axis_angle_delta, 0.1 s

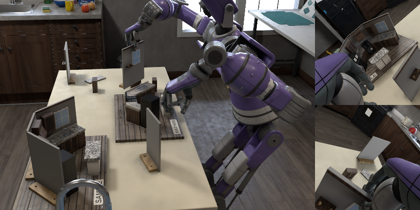R 444 -289 270, 0 -2 -100, 79 -61 1, 1, tips 15 37 124, 24 54 125, 5 53 125, -10 38 59. L 345 423 287, 0 0 -100, -99 17 0, 21, tips 15 -29 124, 24 -65 125, 6 -64 125, -10 -40 66. Base. Camera 539 1471 831, -11 -89 -44, -99 12 1

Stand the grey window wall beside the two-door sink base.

right position: -0.2 3.7 -1.1; rotation: 0.00 0.00 -1.00 4.0; gripper: 0.0; thumb: 0.2 2.2 -0.9; index: -0.3 -1.1 -0.5; middle: 0.0 -1.1 -0.6; ring: 0.0 0.0 0.0
left position: 0.0 0.0 0.0; thumb: 0.0 0.0 0.0; index: 0.0 0.0 0.0; middle: 0.0 0.0 0.0; ring: 0.0 0.0 0.0
